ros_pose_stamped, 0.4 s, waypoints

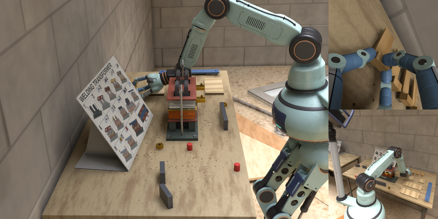R 660 -272 34, 92 -16 -37, 3 -89 46, 18, tips 0 -21 147, 6 4 140, -17 16 146. Base. Camera 688 1558 802, -8 -90 -43, -99 11 -4
pose: {position: {x: 0.6602, y: -0.2723, z: 0.0344}, orientation: {x: 0.815, y: 0.144, z: 0.528, w: 0.192}}
gripper: {position: 0.0181}
thumb: {thumb_x: 0.0000, thumb_y: -0.0206, thumb_z: 0.1465}
index: {index_x: 0.0063, index_y: 0.0035, index_z: 0.1405}
middle: {middle_x: -0.0173, middle_y: 0.0158, middle_z: 0.1460}
base: {forward: 0.0000, left: 0.0000, turn_left: 0.000}

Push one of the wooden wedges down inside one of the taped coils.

pose: {position: {x: 0.6591, y: -0.2711, z: 0.0618}, orientation: {x: 0.815, y: 0.147, z: 0.525, w: 0.199}}
gripper: {position: 0.0032}
thumb: {thumb_x: 0.0000, thumb_y: -0.0075, thumb_z: 0.1409}
index: {index_x: 0.0047, index_y: 0.0028, index_z: 0.1396}
middle: {middle_x: -0.0065, middle_y: -0.0040, middle_z: 0.1381}
base: {forward: 0.0000, left: 0.0001, turn_left: 0.000}
